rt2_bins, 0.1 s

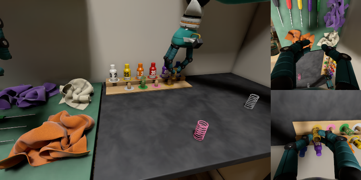R 591 -287 82, 14 5 -99, 1 100 6, 13, tips 0 -16 146, 12 13 146, -12 16 146. L 445 160 182, 34 -2 -94, 94 -6 34, 30, tips 0 24 145, 12 -24 146, -12 -23 146. Base. Head -14 29. Camera 191 -22 233, 85 -22 -48, -25 -97 0

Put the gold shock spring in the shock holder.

0 130 129 127 128 128 128 255 128 128 128 128 128 128 128 128 128 128 128 128 128 128 128 195 128 128 128 128 128 128 128 128 128 128 128 128 128 128
